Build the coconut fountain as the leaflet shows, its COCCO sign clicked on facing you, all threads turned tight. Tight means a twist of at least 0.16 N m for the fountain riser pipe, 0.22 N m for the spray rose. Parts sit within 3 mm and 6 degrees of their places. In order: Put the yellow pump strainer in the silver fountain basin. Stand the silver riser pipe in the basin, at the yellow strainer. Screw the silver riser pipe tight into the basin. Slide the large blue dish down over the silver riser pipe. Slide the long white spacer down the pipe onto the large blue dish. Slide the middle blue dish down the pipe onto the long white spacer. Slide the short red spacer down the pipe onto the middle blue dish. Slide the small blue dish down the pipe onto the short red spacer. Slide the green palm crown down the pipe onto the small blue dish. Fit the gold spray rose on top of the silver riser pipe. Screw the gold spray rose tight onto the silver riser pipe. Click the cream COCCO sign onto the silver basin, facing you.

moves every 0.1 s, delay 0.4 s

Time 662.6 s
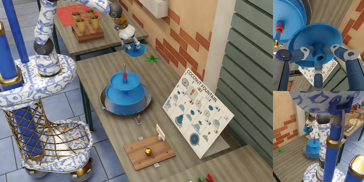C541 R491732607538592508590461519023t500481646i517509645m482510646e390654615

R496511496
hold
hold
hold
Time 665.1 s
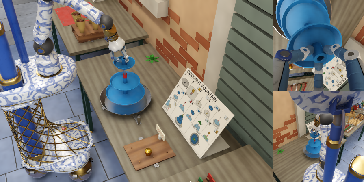C541 R481748598532595505593468516022t500482646i517509645m482511645e390654614

R500517500
R500509500
hold
hold
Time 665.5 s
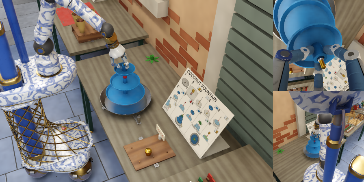C541 R482760598532595505593468516022t500482646i517509645m482511645e396656613

hold
R500500500t500507497i491496496m509494496
Rt500500501i499500500m501500500
Rt500499500i501500500m499500500
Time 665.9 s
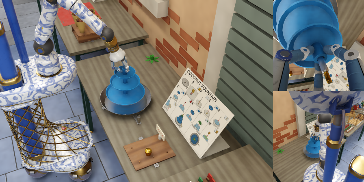C541 R481763598532595505593468516026t500480646i518510646m480512646e397656612

R500500500t500499500i501501500m499501500
Rt500498499i502501500m499501500
R500497500t500497500i502501500m498501500
R500487500t500493500i505503500m496502500
R500475500
R500461500
R501452503i502501501
R503452515500499500500t500499501
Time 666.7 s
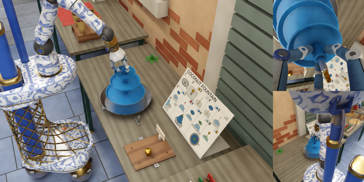C541 R482759598532595505593468516034t500475646i521512646m478513646e396656613

R508458527
R513471540500498500500
R516485548500497499500
R518499551
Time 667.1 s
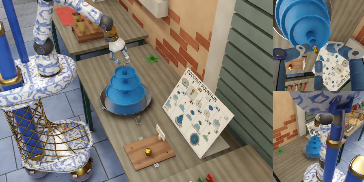C541 R483739602532595505593467516039t500472646i524514647m476514646e388653615

R519510551501498499500
R520518549501497499500
R519524547501497499500
R518528545501497499500
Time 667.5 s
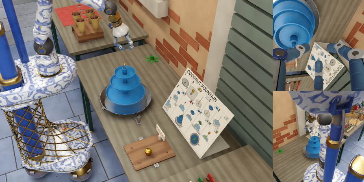C541 R490735623533594506592467519040t500472647i524514647m476514646e389654618

R517531543501498499500
R517533541501498498500
R517534541
R517534541501498499500
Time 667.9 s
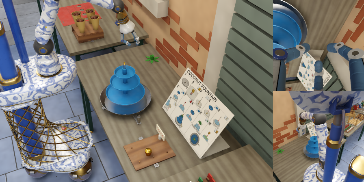C541 R497744641533594507592467522040t500472647i524514647m476514646e400658624

R517535540501497499500
R518534540
R517534540500498499500
R517535541500498498500
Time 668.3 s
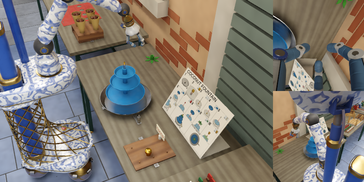C541 R504758659533594509591465524040t500472647i524514647m476514646e412665632

R518535540501498498500
R518534540501498499500
R518534540501498499500
R518534540501498498500
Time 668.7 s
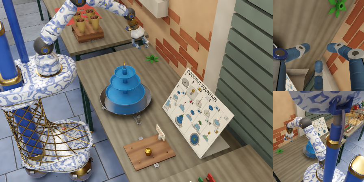C541 R512775679534593510589464527040t500472647i524514647m476514646e423677643

R518534539501498498500
R517532537500498499500
R516529534500498499500
R512522525501498498500
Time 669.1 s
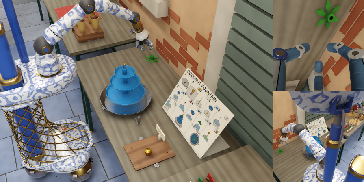C541 R520790697535593512588464529040t500472647i524514647m476514646e432695654

R508514515
R505506507
hold
R501500500
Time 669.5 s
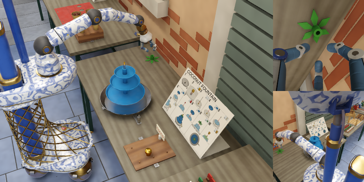C541 R526801709535593512587463532040t500472647i524514647m476514646e437717661

hold
R500501500
R500510501
R500521502
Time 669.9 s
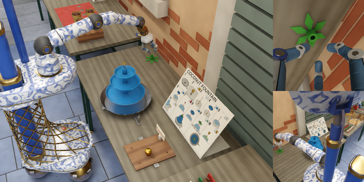C541 R527802711536593513587462532040t500472647i524514647m476514646e438721662

R501529502
R501531502500499500500
R500527501
R500520500
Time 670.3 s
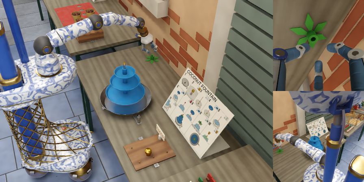C541 R527809711535593513587462531040t500472647i524514647m476514646e438725663

R500510500
hold
hold
Rt500503500i497498500m501499501
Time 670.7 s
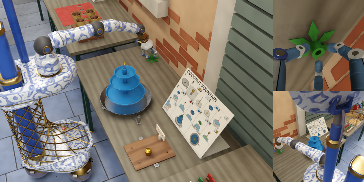C541 R527818712535593513587462532040t500472647i524514647m476514646e439735663

Rt500505500i495497500m503498501
R500500500t500505500m504498500
Rt500505500i495497500m505497500
Rt500505500i495497500m505497500
Rt500505500i495497500m505497500
Rt500503500i499500500m500500499
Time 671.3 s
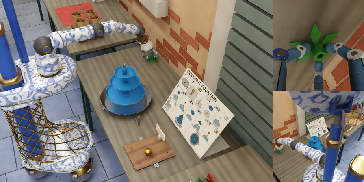C541 R527819712535593513587462532032t500477647i520512647m478513647e439736663

Rt500506497i492495496m508495496
Rt500511494i484491491m516491491
Rt500515492i479488487m521488488
R500498500t500514493i480489488m520489489
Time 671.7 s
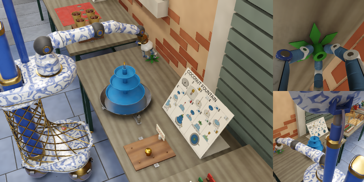C541 R527819712535593513587462532026t500480647i518510648m480511648e439736663

R500489500
R500477499
R498465494500501500500i481491490
R496458487500502501500
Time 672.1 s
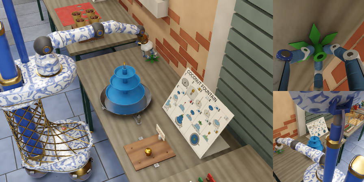C541 R527819712535593513587462532022t500482646i517509646m482511646e439736663

R492457477500503501500
R488458469499504501500
R487459465499505502500
R487460463499505502500
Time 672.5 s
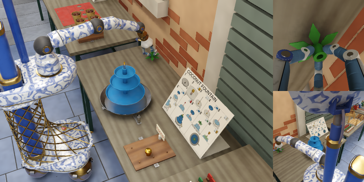C541 R526806709535593513587462531022t500482646i517509646m482511646e438720662

R486461462499505502500
R486461462500505502500
R486462462500505502500
R486463461499505502500
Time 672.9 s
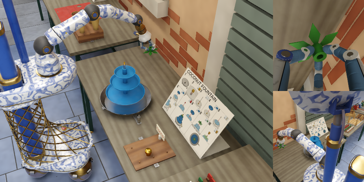C541 R521788695535593510590463525022t500482646i517509646m482511646e432696655

R485464460499505502500i480492490
R484465459499505501500
R484467459499504501500
R484468458499504502500
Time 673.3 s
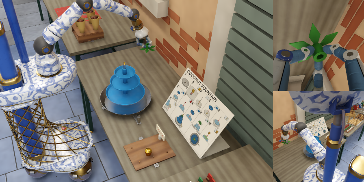C541 R514771678534594508592465519022t500482646i517509646m482511646e424679645

R484468458500505502500
R483469457500505502500
R483470456499505502500
R483472455499505502500
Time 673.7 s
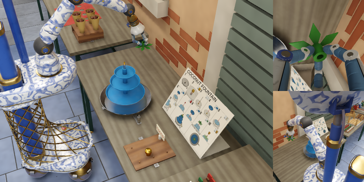C541 R507757661534594505593466514022t500482646i516509646m482511646e414667636

R482473455500505502500
R481475454500505502500
R482478452499506502500
R482481452499506502500
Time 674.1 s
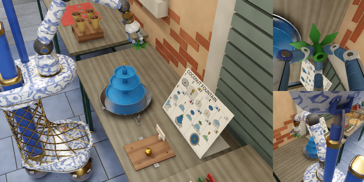C541 R501745644532595503594467508022t500482646i516509646m482511646e403659627

R481486451499505502500
R480492450500504501500
R481503452500504501500
R484512458499504501500
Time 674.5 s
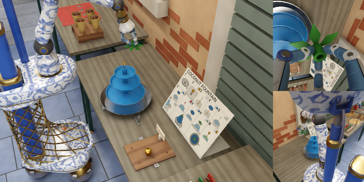C541 R491734622530595500595470499022t500482646i516509646m482510646e393655621

R489518472499503501500
R495518486500502501500
R498511495
hold
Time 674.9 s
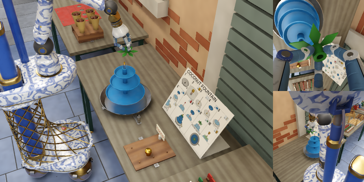C541 R483735601529596499595471493022t500482646i516509646m482510646e388653617

hold
R500500500
hold
R500502500499500499500
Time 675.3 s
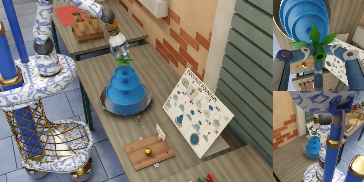C541 R482740598529596498595471492022t500482646i516509646m482510646e389653616

R499504501499500497500
R499505501
R499506501
R500506500500500499500
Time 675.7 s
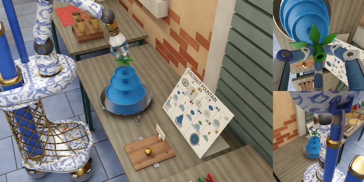C541 R482741598529596498595471492022t500482646i516509646m482510646e388653616

R500505500
R500505500i480492490m520490490
R500506500
R500505500499500499500
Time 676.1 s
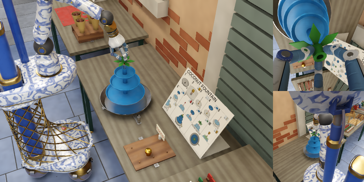C541 R481743598532595497594468492022t500482646i516509646m482510646e388653616

hold
hold
R500500500
hold
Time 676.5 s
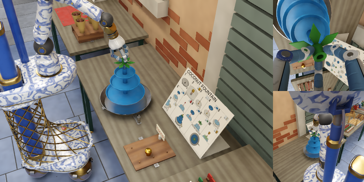C541 R481745598532595497594468492022t500482646i516510646m482511646e388653616

R500501500
R500506500
R500511500
R500514500
R500515500
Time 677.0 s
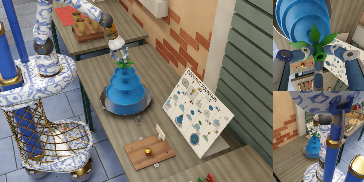C541 R481746598533594496594467492022t500482646i516510646m482511646e388653616

R500514500
R500511500
hold
R500501500
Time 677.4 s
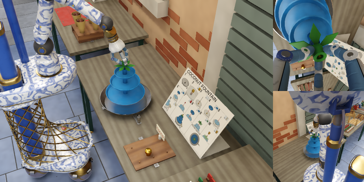C541 R481752598533594496594467492022t500482646i516510646m482511646e391654616

R500501500
hold
Rt500508496i486495494m514493494
R500500500t500502499i497499499m503498499
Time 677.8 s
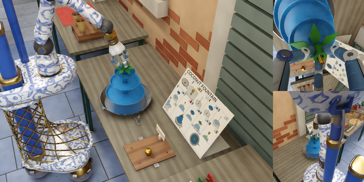C541 R481754598533594496594467492022t500483646i516510646m482511646e392654616

Rt500499500i501500500m499500500
R500500500t500499500i501500500m499501500
Rt500498500i501501500m499501500
Rt500498500i502501500m499501500
R500497500t500492500i506504499m494503499
R500488500t500490501i508504500m493504500
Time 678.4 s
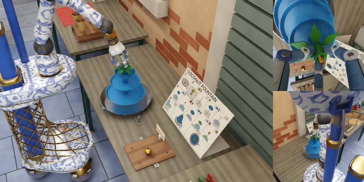C541 R481754598533594496594467492026t500481646i518511647m480512647e392654616

R500479500m495502500
R500470500
R500468500t500498500
R500473500
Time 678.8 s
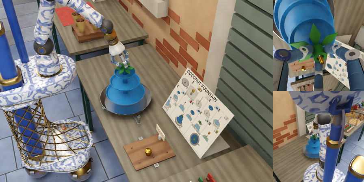C541 R481752598533594496594467492038t500474646i523514646m476515646e391654616

R500481500
R500491500
hold
hold
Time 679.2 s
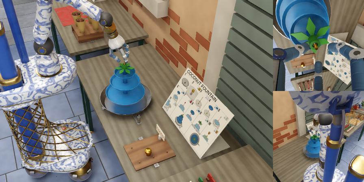C541 R481740598533594496594467492044t500470647i526515647m474515647e386653616

R500500499 B500499500
B499494500
B497486500
B496477500
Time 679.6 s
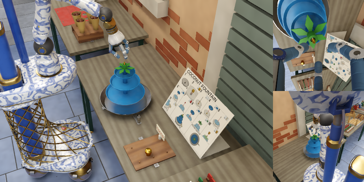C541 R481738598533594496594467492045t500469647i526515647m474515647e385652616

R500500499 B495469500
B494462500
B493458500
B492455500
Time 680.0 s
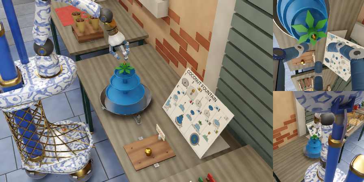C541 R483737591533594496594467492045t500469647i526515647m474515647e386652611

B492454500
B492454500
B492457500
B493461500
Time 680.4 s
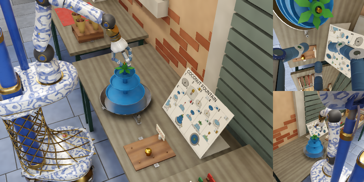C541 R488737573533594496594467492045t500469647i526515647m474515647e391652593

B495467500
B496474500
B497483500
B498492500
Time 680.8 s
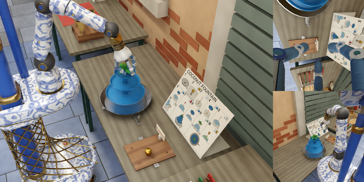C541 R492738556533594496594467492045t500469647i526515647m474515647e396652575

hold
hold
hold
hold
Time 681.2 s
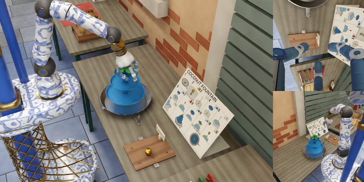C541 R494738548533594497594467492045t500469647i526515647m474515647e398652567

R502505496500496501500
R503510491500492502500
R506516485500488502500
R507520481499485503500
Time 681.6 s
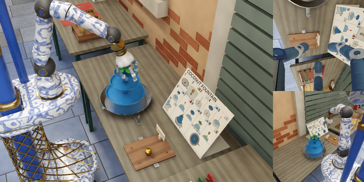C541 R494738549533594497594467493045t500469647i526515647m474515647e398652567

R508523478499483504500
R509525478500482504500
R509525478499482503500
R508524478498482503500
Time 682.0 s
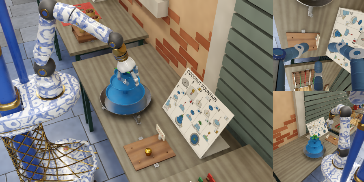C541 R496745542529596502595471512045t500469647i526515647m474515647e405654565

R508524478498482503500
R509524478497481503500
R509524478497481503500
R508524478497482503500
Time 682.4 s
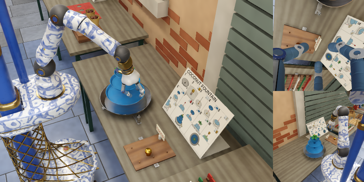C541 R500756532522597508590477538045t500469647i526515647m474515647e417660559

R508525478497482503500
R509524479497482503500
R508524478497482503500
R508524478497482502500
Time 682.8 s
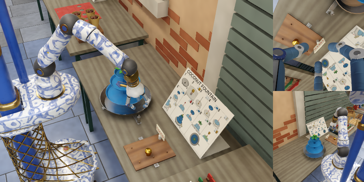C541 R503767523514599510576483562045t500469647i526515647m474515647e428668551

R509525479497482502500
R509525479497482503500
R508524478497482502500
R508524478496482501500
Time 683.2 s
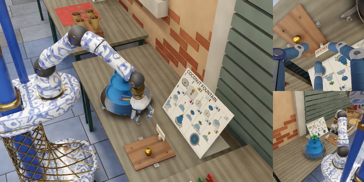C541 R507776514508599509560488579045t500469647i526515647m474515647e437678543

R508524479496482501500
R508524480496483501500
R508522481496484500500
R507518483496486500500
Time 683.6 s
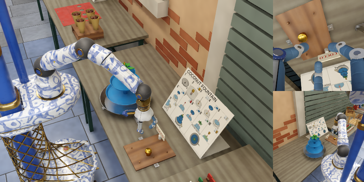C541 R510787505503600506536493593045t500469647i526515647m474515647e444690536

R504513488497490500500
R502508493498494500500
R502503497
hold
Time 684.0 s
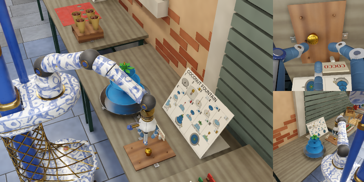C541 R513797496500600502512498599045t500469647i526515647m474515647e448701532

hold
hold
R500511501
R501522501
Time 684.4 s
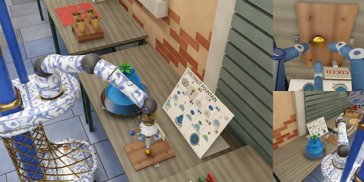C541 R514799494500600500507500600045t500469647i526515647m474515647e449704531

R502529501
R501530501
R501526500
R500519500
R500510500
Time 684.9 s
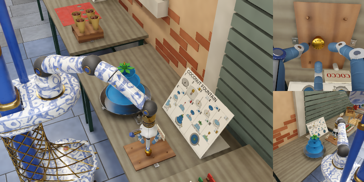C541 R514807495500600500507500600045t500469647i526515647m474515647e450709530

hold
R500500500
hold
Rt500503500i497499500m502499500
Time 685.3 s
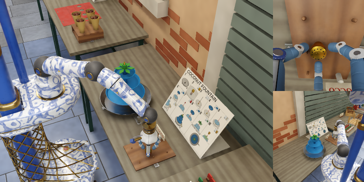C541 R514816495500600500507500600045t500469647i526515647m474515647e452714529

Rt500505500i496498500m504498500
Rt500505500i496497500m504498500
Rt500505500i496497500m504498500
Rt500505500i496497500m504498500
Rt500505500i495498500m504498500
Rt500500499i499500500m502499500
